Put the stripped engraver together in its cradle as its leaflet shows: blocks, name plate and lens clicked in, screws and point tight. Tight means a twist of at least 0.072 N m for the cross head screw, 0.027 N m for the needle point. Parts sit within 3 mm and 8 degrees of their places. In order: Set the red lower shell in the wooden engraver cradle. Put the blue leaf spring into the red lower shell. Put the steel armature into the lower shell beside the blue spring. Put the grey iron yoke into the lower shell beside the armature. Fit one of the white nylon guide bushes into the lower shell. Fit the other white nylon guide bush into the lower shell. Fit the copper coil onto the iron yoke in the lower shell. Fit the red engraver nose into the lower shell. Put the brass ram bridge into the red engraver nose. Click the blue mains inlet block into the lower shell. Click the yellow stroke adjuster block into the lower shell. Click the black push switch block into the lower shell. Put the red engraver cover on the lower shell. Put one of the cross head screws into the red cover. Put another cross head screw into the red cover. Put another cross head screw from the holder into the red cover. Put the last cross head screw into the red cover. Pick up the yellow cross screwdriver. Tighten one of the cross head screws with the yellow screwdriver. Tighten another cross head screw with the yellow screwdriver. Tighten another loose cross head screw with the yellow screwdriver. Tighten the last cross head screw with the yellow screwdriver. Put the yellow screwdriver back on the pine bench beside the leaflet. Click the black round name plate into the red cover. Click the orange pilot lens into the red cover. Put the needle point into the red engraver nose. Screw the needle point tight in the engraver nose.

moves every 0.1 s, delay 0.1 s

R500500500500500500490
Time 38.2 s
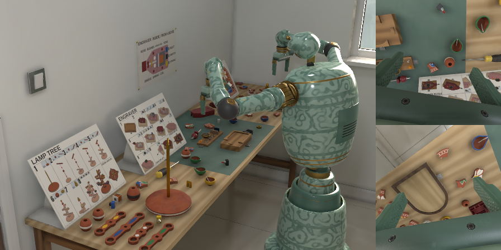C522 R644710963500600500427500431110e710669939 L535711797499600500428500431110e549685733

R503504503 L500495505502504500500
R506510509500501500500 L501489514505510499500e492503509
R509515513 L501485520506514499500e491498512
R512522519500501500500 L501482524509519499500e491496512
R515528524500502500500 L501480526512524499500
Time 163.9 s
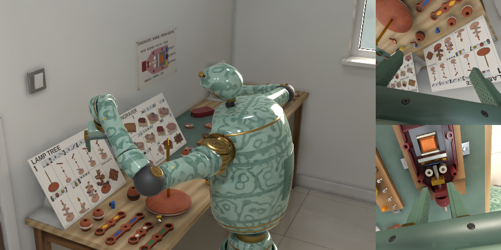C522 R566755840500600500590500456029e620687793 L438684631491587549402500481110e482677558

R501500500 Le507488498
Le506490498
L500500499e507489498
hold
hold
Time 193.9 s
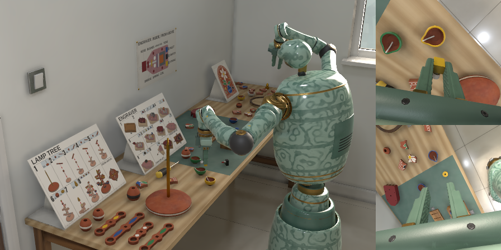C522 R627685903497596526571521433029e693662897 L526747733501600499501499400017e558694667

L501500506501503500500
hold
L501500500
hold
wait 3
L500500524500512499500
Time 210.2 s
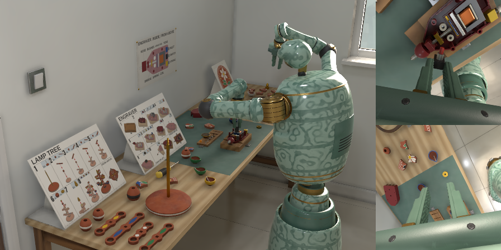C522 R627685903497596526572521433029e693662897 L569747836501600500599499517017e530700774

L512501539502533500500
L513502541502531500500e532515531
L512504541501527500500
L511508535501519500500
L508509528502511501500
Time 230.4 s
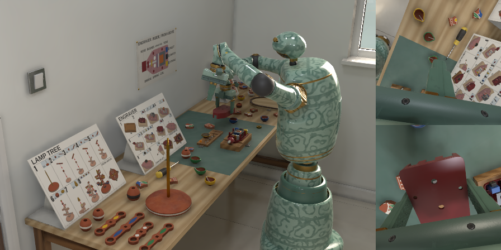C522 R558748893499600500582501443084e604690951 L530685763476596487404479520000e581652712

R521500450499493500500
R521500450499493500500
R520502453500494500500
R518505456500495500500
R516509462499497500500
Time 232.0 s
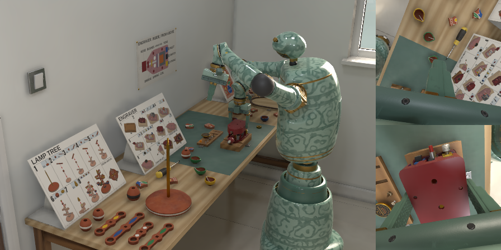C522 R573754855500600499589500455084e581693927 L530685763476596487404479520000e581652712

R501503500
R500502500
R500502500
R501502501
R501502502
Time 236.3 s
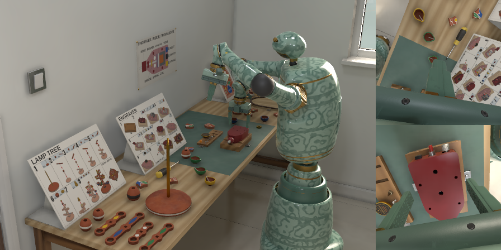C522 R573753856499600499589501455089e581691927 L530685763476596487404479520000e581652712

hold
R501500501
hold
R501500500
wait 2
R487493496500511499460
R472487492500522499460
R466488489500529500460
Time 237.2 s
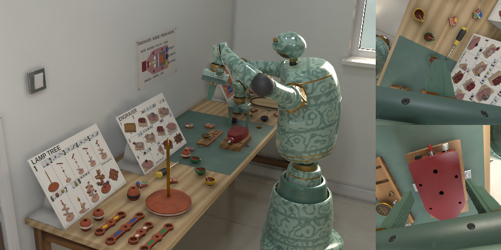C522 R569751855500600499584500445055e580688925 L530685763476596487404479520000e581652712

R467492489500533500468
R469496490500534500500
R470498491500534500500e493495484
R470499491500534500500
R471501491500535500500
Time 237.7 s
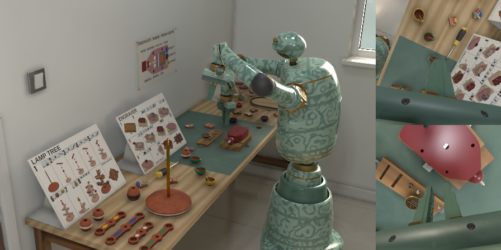C522 R553748850500600500542500409017e576683917 L530685763476596487404479520000e581652712

R471504491500535501500
R471508491500534501500
R471515490500534500500
R472521490500532500500
R477524493500524501500
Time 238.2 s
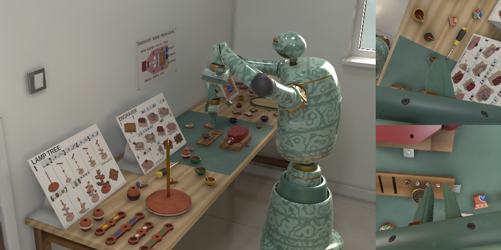C522 R535753844501600500473500404017e572684902 L530685763476596487404479520000e581652712

R483524495500515501500
R492516498500507501500
R498506499
hold
hold
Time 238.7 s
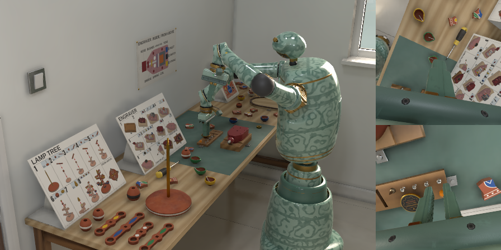C522 R529761842501600500454500411017e571688898 L530685763476596487404479520000e581652712

R500510500
R499519501500499500500
R499519500
R500514500
R500512500500499501500
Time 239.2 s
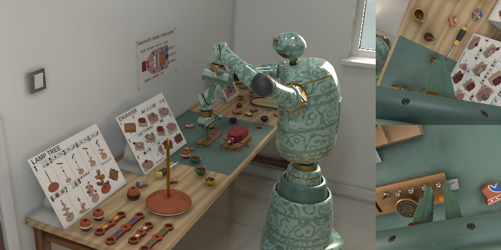C522 R529767842501600500455500411017e571692897 L530685763476596487404479520000e581652712

R500512500
R501508500
hold
hold
R500499500500500500497
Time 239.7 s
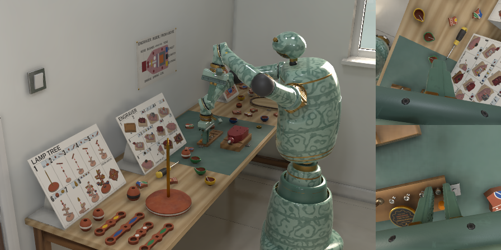C522 R529772842500600500456500410017e571696896 L530685763476596487404479520000e581652712

hold
hold
R501499500500500500497
hold
R500499501500500500497
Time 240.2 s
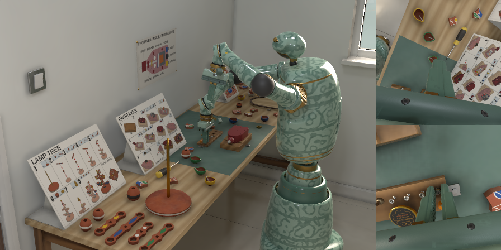C522 R529772842500600500456500410011e571696896 L530685763476596487404479520000e581652712

hold
hold
R501498500
R501490500
R500480500
R501468500
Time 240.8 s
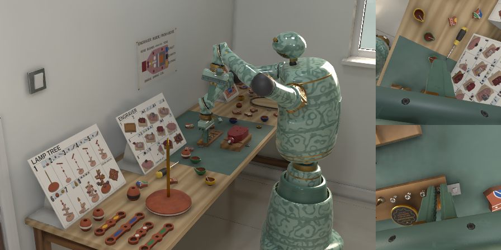C522 R529770842500600500456500410008e571694897 L530685763476596487404479520000e581652712

R505460500
R517459499
R530463499
R542475499
R549488499
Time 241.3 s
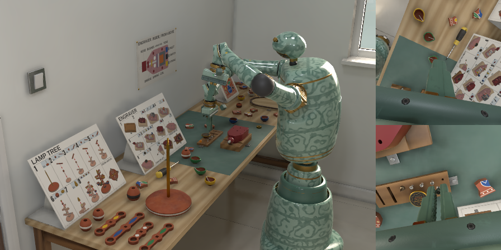C522 R535751842499600500456499410008e572681902 L530685763476596487404479520000e581652712

R553497498
R554500498500501499500
R551504498
R546508498
R538512499
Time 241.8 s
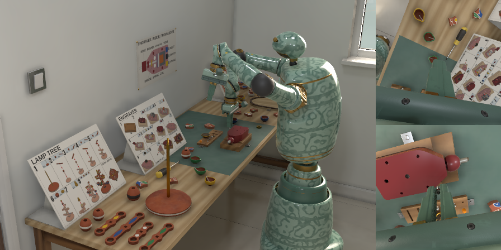C522 R562749841499600500455499411008e574673909 L530685763476596487404479520000e581652712

R528513499
R516509499
hold
hold
R501500500
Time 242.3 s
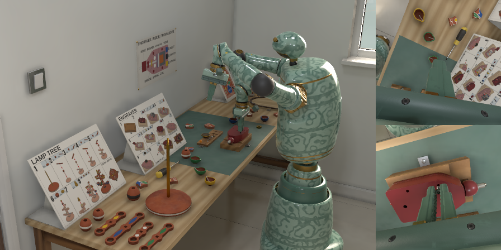C522 R574754840500600500455500411008e574674908 L530685763476596487404479520000e581652712

hold
R500501500500500501500
R500503500499500501500
R501503500499500501500
R501503500
R500502500
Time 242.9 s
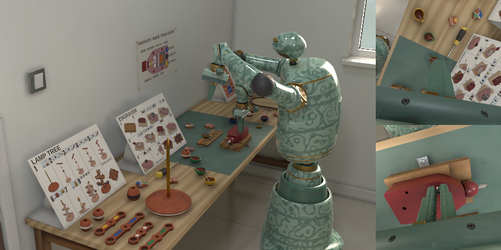C522 R574755840498600499455498411008e574675908 L530685763476596487404479520000e581652712

R500502500
R500502500
R501503500
R501503500
R500502500
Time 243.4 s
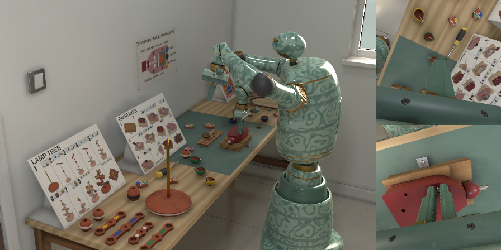C522 R574757840498600499455498411008e574676908 L530685763476596487404479520000e581652712

R500502500
R501502500
R501502500
R500502500e500506501
R500502500
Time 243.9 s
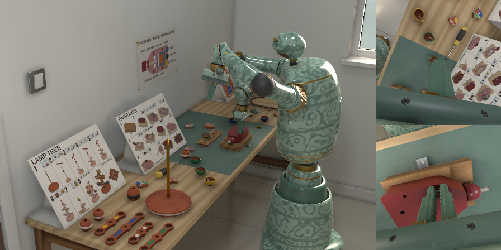C522 R574758840498600499455498411008e573677908 L530685763476596487404479520000e581652712

R500500500
hold
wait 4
R500500500500500500509
hold
R501499500
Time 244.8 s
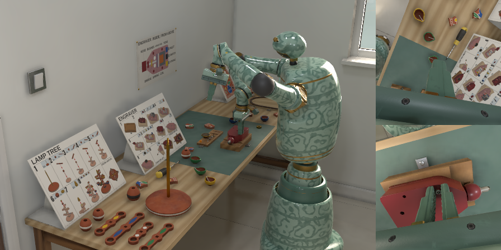C522 R574758840498600499455498411017e573678908 L530685763476596487404479520000e581652712

R501496500
R501493500
R500487500
R500483500
R500487500
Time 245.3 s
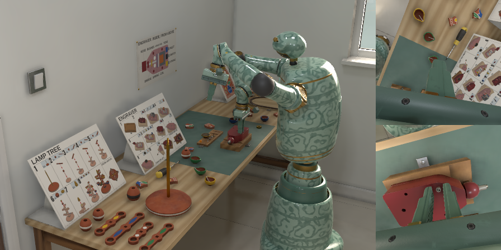C522 R574754840498600499455498411017e574674908 L530685763476596487404479520000e581652712

hold
hold
hold
R487499503
R471498506
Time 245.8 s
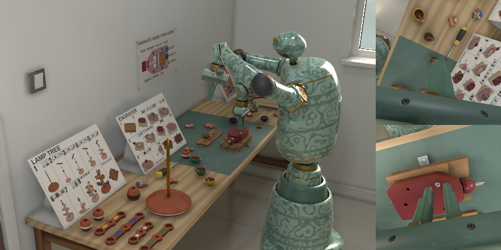C522 R572752841498600499455498411017e574673909 L530685762476596487404479520000e581652712

R460499508
R455500508
R452500508
R451500509501500500500
R451502509
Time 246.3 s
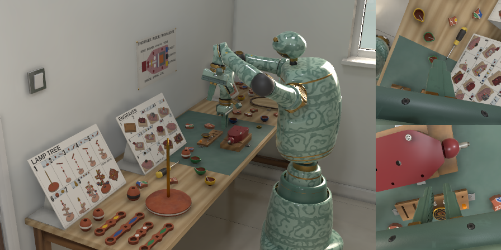C522 R550751845499600499455499411017e574676910 L530685763476596487404479520000e581652712

R454507508
R465520506
R479532503500500500500
R490535501
R497532500
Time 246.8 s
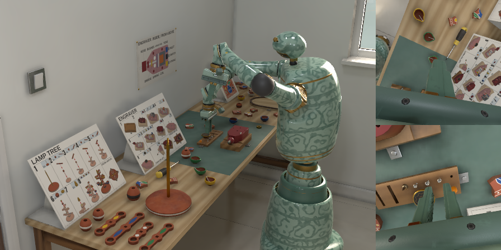C522 R532762848501600500455500411017e572686905 L530685763476596487404479520000e581652712

R500525500
R501518499
R501510499
hold
hold
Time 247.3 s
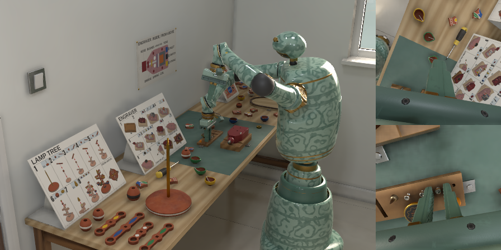C522 R531772848500600500455500411017e572694903 L530685763476596487404479520000e581652712

hold
R500499500500500501497
hold
hold
R501500500500500500497
hold
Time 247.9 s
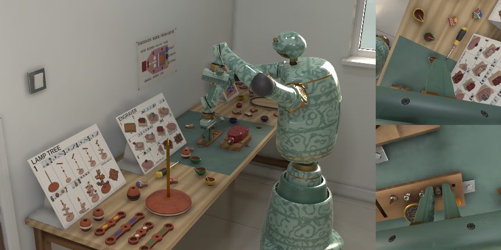C522 R531772848499600500455500411014e572694903 L530685763476596487404479520000e581652712

R501499500500500500497
hold
R500499500500500500497
hold
hold
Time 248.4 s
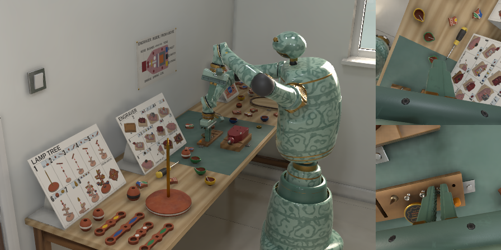C522 R531772848500600500455500411008e572694903 L530685763476596487404479520000e581652712

R501498500
R501489501
R500478501
R502466501
R506458502
R517458506
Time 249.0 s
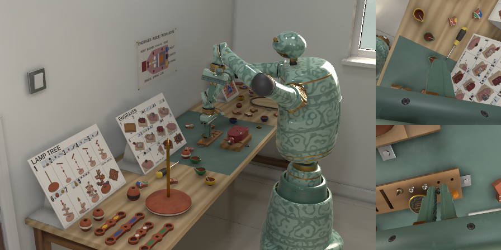C522 R532761849499600500455499411008e573685906 L530685763476596487404479520000e581652712

R530463511
R542476515
R550490518501500499500
R550502518501500499500
R545508517
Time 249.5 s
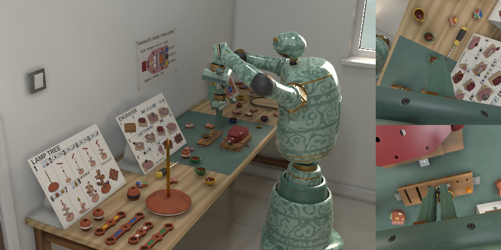C522 R552748855498600500455499411008e579674921 L530685763476596487404479520000e581652712

R537512514
R528514510
R516509505
hold
R502500500500500500500
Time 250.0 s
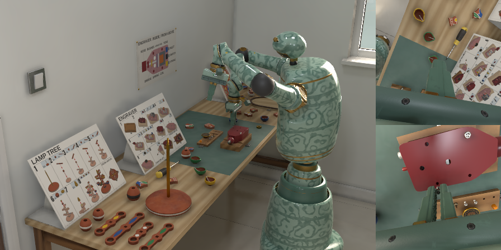C522 R566753861499600500455500411008e582675926 L530685763476596487404479520000e581652712

hold
hold
hold
R501501500
R502503500499499501500
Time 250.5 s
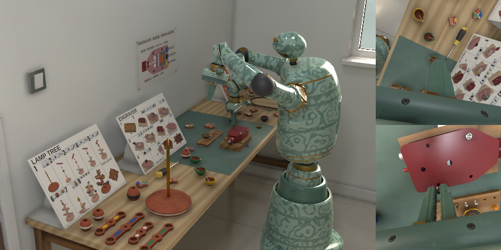C522 R566754861499600500455500411008e582675927 L530685763476596487404479520000e581652712

R502503499
R501503500
R500502500
R500502500
R500502500
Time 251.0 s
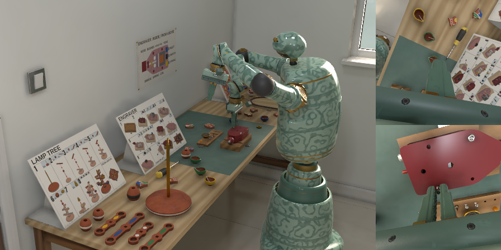C522 R567755860498600499456499410008e582677927 L530685763476596487404479520000e581652712

R500502500
R500500500
hold
hold
R501499500
hold
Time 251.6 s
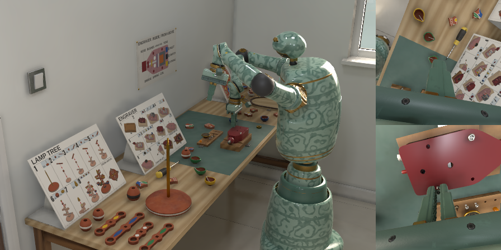C522 R567756860498600499456499410008e582677927 L530685763476596487404479520000e581652712

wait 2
R500500500
R500501500
R500501500
R499501500
hold
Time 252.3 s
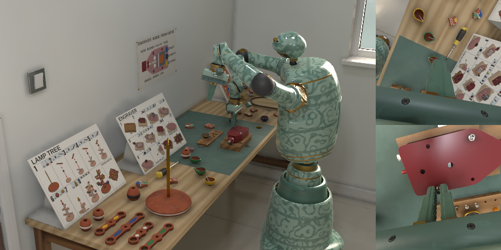C522 R566756861498600499456499410008e582677927 L530685763476596487404479520000e581652712

R501500499
R502501499
hold
R502501500
hold
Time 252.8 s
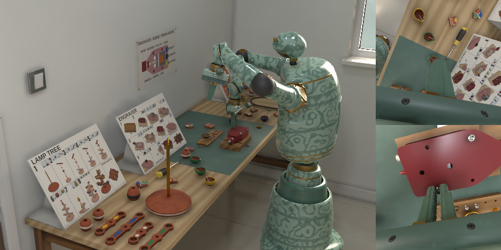C522 R567756860498600499456499410008e582677927 L530685763476596487404479520000e581652712

R501501501
hold
R500500501
R500500501
R500501500
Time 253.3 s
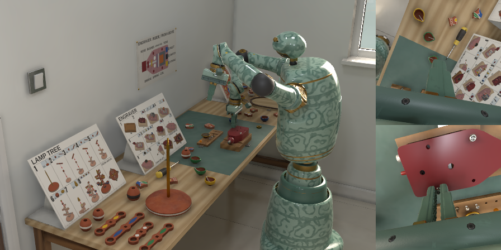C522 R567757861498600499456499410008e582678927 L530685763476596487404479520000e581652712

R500502500
R500502500
R500502500
hold
hold
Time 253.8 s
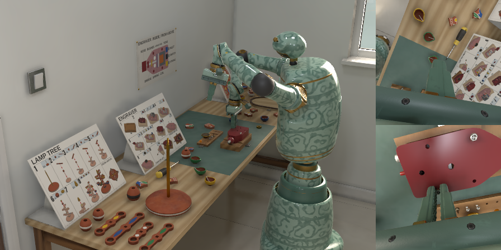C522 R567758861498600499456499410008e582679927 L530685763476596487404479520000e581652712

hold
R501499500499500500509
hold
hold
hold
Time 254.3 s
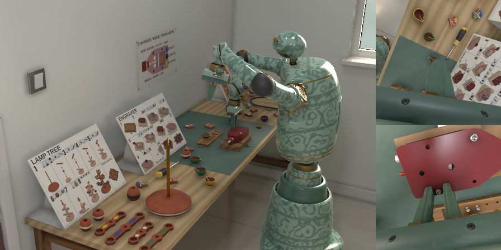C522 R567758860498600499456498410017e582679927 L530685763476596487404479520000e581652712

hold
R500497500
R500494500
R500488500
R501483500
R501486500
